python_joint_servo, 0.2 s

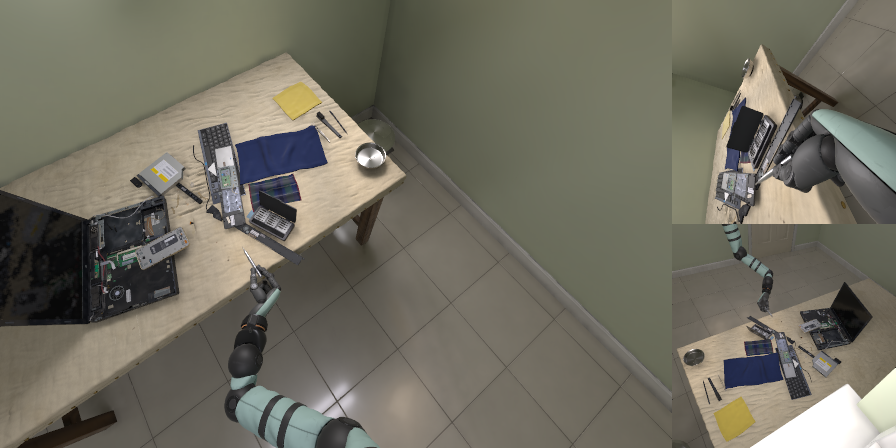R joints -40 11 62 71 -19 134, 513 52 817, 99 -9 -7, -11 -82 -57, 0, tips 16 39 124, 21 53 125, 5 53 125, -12 43 55, -28 40 51. Torso joints 395. Base. Camera 246 -34 1576, 30 -22 -93, -59 -81 0
arm.servo_j([-0.697, 0.192, 1.080, 1.247, -0.323, 2.343])
arm.gripper.move(0.000)
arm.move_thumb(0.016, 0.039, 0.124)
arm.move_index(0.021, 0.053, 0.125)
arm.move_middle(0.005, 0.053, 0.125)
arm.move_ring(-0.012, 0.043, 0.055)
arm.move_little(-0.028, 0.040, 0.051)
torso.move(0.395)
base.move(0.000, 0.000, 0.000)

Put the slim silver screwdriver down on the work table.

arm.servo_j([-0.769, 0.267, 0.907, 1.280, -0.319, 2.449])
arm.move_thumb(0.017, 0.051, 0.120)
arm.move_index(0.021, 0.045, 0.122)
arm.move_middle(0.005, 0.047, 0.122)
